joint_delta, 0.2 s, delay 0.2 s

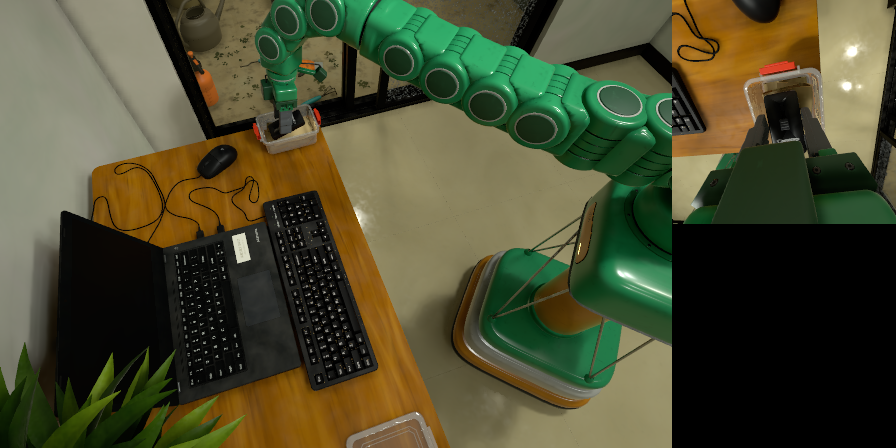R joints -18 29 11 -2 8 33 -47, 916 85 819, 3 15 -99, 71 -70 -9, 48. Camera 491 631 1545, 21 -42 -88, -89 -45 0

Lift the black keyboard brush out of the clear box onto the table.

R568486453508491504525494
